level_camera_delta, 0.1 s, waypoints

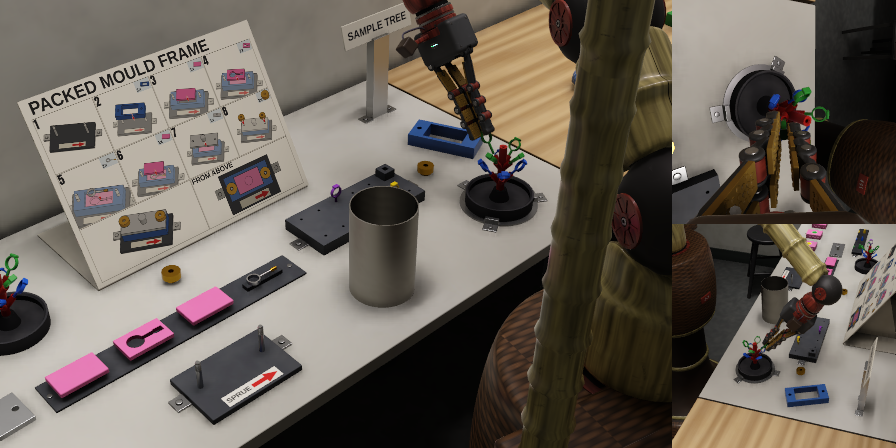R 236 806 1384, 40 80 -44, 53 -60 -60, 7. Camera 1739, 0 59 81, 100 1 0

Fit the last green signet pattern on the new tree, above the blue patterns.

R507513491500501501494
